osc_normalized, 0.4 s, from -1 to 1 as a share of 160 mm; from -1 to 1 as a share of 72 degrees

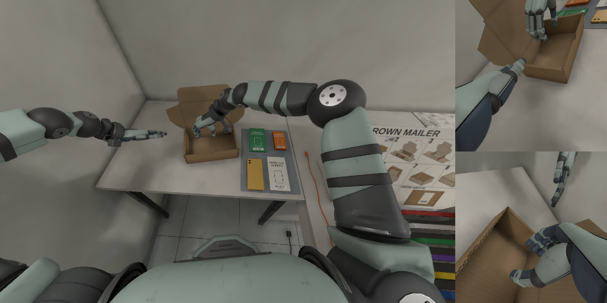R 556 53 861, 5 0 -100, 12 99 1, 44, tips 12 11 104, 18 67 105, 3 67 105, -10 68 102. L 481 253 878, -25 -21 -94, -84 53 11, 24, tips 47 -87 62, 22 -120 81, 3 -128 86, -15 -121 82. Base. Head -5 54. Camera 127 -5 1338, 58 -5 -81, -8 -100 0

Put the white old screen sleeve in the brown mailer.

[-0.030, -0.071, 0.004, 0.003, 0.020, -0.018, -0.09, 0.000, 0.000, 0.000, 0.000, 0.000, 0.000, 0.000, 0.000, 0.000, 0.000, 0.000, 0.000, 0.000, 0.003, -0.001, 0.000, 0.000, 0.000, 0.40, 0.000, 0.000, 0.000, 0.000, 0.000, 0.000, 0.000, 0.000, 0.000, 0.000, 0.000, 0.000, 0.000, 0.000, 0.000, 0.000, 0.000]
